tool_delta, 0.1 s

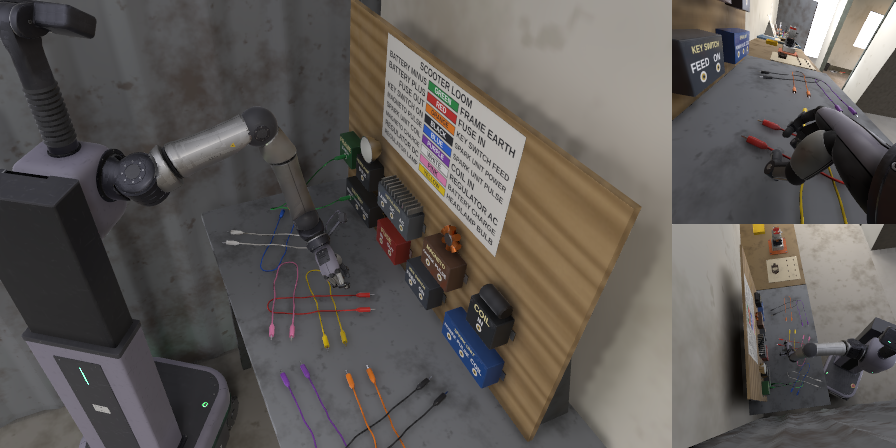R 31 1019 970, 59 81 -6, 0 -7 -100, 12, tips 14 22 91, 14 57 91, 5 37 63, -8 34 56. Base. Camera 1062, 0 65 76, 100 0 0

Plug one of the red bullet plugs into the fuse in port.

R501500501500500500499t500499500i500501500m500500500r500500500 B500500500
